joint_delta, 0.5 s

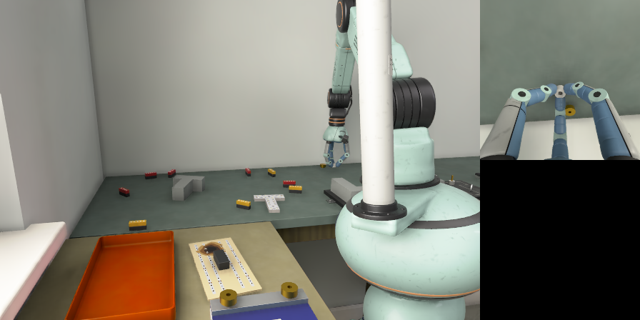R joints 46 39 100 9 36 -75, 337 -377 34, 0 0 -100, 93 37 0, 12, tips 0 -14 146, 13 7 146, -11 7 146. Torso joints 280. Base. Camera -327 775 381, 70 -67 -25, -70 -72 0

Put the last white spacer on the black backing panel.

R589411588510512403488t500509496i488493494m510493494 B500500500
